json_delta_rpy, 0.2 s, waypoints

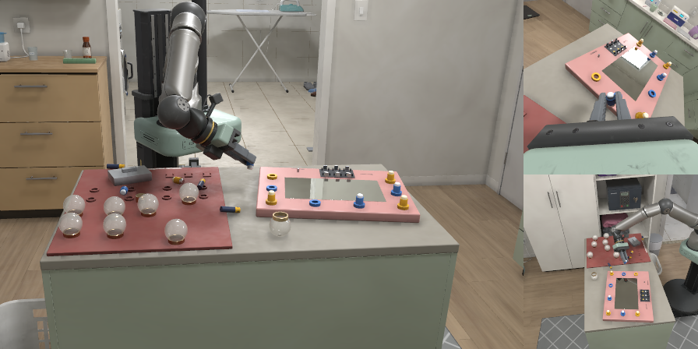R 631 -168 100, 24 77 -59, 92 2 40, 16. Base. Camera 1679 -988 563, -72 60 -35, 63 78 3

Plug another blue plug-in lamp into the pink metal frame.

{"arm": {"position": {"x": 24.2, "y": 18.5, "z": -4.5}, "rotation": {"roll": 11.1, "pitch": 10.6, "yaw": -3.5}, "grip": 0.00}, "base": {"forward": 0.0, "left": 0.1, "turn_left": 0.0}}
